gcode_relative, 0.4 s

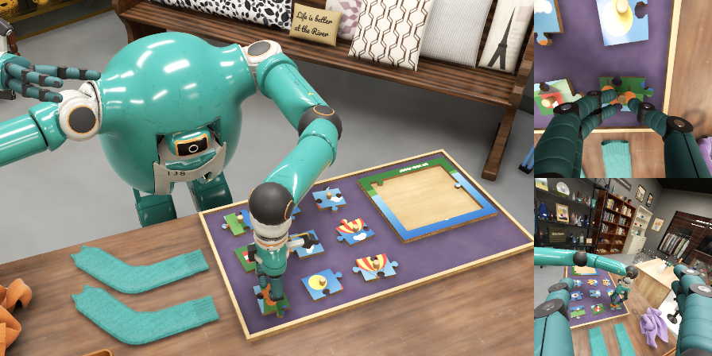R 368 -234 439, 53 84 -12, 81 -46 36, 126, tips 0 -75 146, 12 74 147, -12 74 147. L 609 5 47, -4 1 -100, 98 -19 -4, 14, tips 0 15 144, 12 -16 146, -12 -16 146. Base. Camera 1187 -259 873, -69 31 -65, 42 91 -2

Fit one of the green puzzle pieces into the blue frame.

T2 G91 G1 X0.1 Y0.1 Z-8.8 A0.0 B0.0 C0.0 S18.2
T2 M100 (thumb) 0.0 2.5 1.0
T2 M100 (index) 0.0 -1.6 0.8
T2 M100 (middle) 0.0 -1.6 0.8
